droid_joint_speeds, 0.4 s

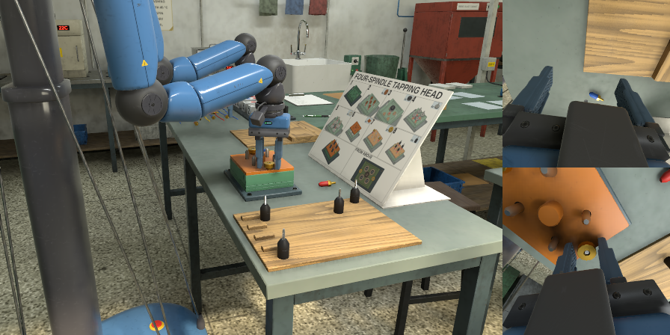R joints -24 -1 104 0 -102 -42, 396 -72 79, 0 0 -100, 92 -39 0, 34. L joints 22 5 103 0 -108 67, 432 361 115, 0 0 -100, 100 -2 0, 94. Torso joints 770. Base. Camera 126 -1031 415, 22 92 -33, 97 -23 0

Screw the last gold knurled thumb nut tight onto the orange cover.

[0.00, 0.01, -0.01, 0.00, -0.01, -2.06, 0.63, 0.00, 0.00, 0.00, 0.00, 0.00, 0.00, 0.00, 0.000, 0.000, 0.000, 0.000]
